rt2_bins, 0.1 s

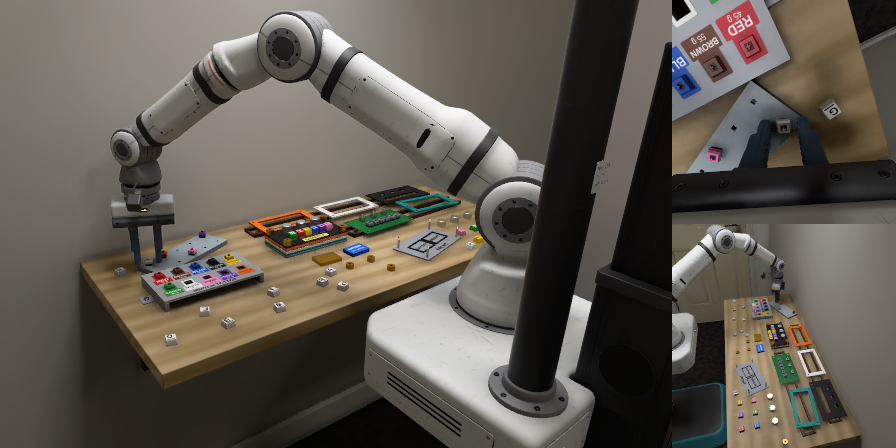R 644 331 28, 0 0 -100, 39 92 0, 28. Camera -328 664 498, 71 -59 -37, -63 -78 3

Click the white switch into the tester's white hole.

0 128 128 128 128 128 128 255
